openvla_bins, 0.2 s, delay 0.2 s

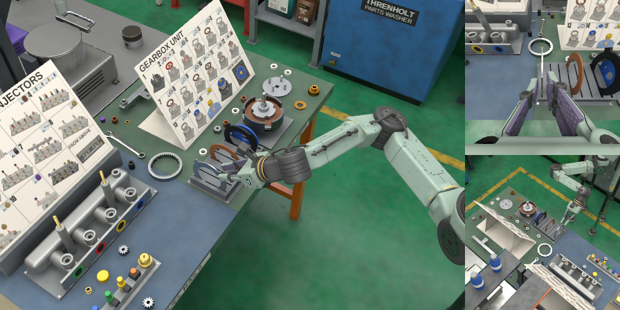R -14 50 1300, -63 10 77, 54 -65 53, 15. Base. Camera 1143, -1 -64 -77

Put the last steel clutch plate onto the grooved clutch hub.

126 128 131 128 128 128 32 128 128 128
